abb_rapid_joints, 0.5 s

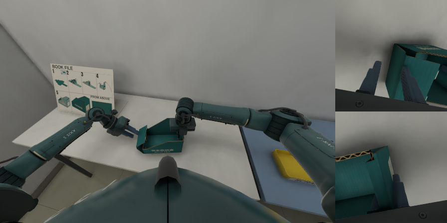R joints 66 26 -86 100 -115 86 72, 424 -66 79, 6 0 -100, 4 -100 0, 8. L joints 28 47 -39 95 -93 70 26, 440 181 64, 3 -63 -78, 3 -78 63, 36. Torso joints 448. Base. Head 0 46. Camera 107 0 578, 70 0 -71, 0 -100 0
T_ROB_R: MoveAbsJ [66.1,26.1,-86.0,99.9,-115.2,86.3,71.5], vmax, fine, tool0;
T_ROB_R: g_MoveTo 8.3;
T_ROB_L: MoveAbsJ [27.7,46.9,-39.2,95.3,-93.4,70.5,26.2], vmax, fine, tool0;
T_ROB_L: g_MoveTo 36.1;
Set_torso [448.3];
Set_base [0.0,0.0,0.0];
Set_head [0.1,45.7];

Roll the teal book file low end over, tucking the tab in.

T_ROB_R: MoveAbsJ [65.3,24.9,-86.6,96.6,-113.8,86.4,69.9], vmax, fine, tool0;
T_ROB_R: g_MoveTo 6.0;
T_ROB_L: MoveAbsJ [30.5,42.5,-42.0,97.9,-97.1,70.1,33.3], vmax, fine, tool0;
T_ROB_L: g_MoveTo 36.2;
Set_torso [447.3];
Set_base [0.0,0.1,0.0];
